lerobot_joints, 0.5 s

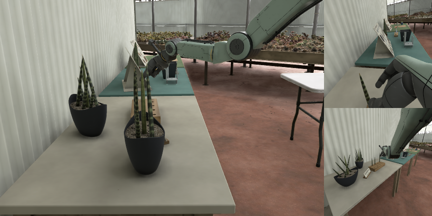R joints 32 40 54 -8 -40 67, 804 -421 175, 66 12 -74, 17 -98 0, 15, tips 20 32 149, 20 81 150, 8 52 89, -13 48 80. Torso joints 765. Base. Camera 360 927 437, 24 -93 -29, -97 -24 -2
{"j1.pos": 31.5, "j2.pos": 39.6, "j3.pos": 53.7, "j4.pos": -8.4, "j5.pos": -40.3, "j6.pos": 66.8, "grip.pos": 13, "thumb_x.pos": 19.6, "thumb_y.pos": 32.3, "thumb_z.pos": 148.8, "index_x.pos": 20.5, "index_y.pos": 80.7, "index_z.pos": 149.9, "middle_x.pos": 8.4, "middle_y.pos": 52.3, "middle_z.pos": 89.0, "ring_x.pos": -13.5, "ring_y.pos": 48.4, "ring_z.pos": 79.7, "t1.pos": 765.2, "forward.pos": 0.0, "left.pos": 0.0, "turn_left.pos": 0.0}

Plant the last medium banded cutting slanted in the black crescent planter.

{"j1.pos": 29.8, "j2.pos": 46.1, "j3.pos": 38.3, "j4.pos": -13.2, "j5.pos": -31.9, "j6.pos": 72.6, "grip.pos": 2, "thumb_x.pos": 19.8, "thumb_y.pos": 42.2, "thumb_z.pos": 148.9, "index_x.pos": 21.7, "index_y.pos": 72.7, "index_z.pos": 150.0, "middle_x.pos": 8.3, "middle_y.pos": 52.4, "middle_z.pos": 89.1, "ring_x.pos": -13.5, "ring_y.pos": 48.4, "ring_z.pos": 79.8, "t1.pos": 765.2, "forward.pos": 0.0, "left.pos": 0.0, "turn_left.pos": 0.0}
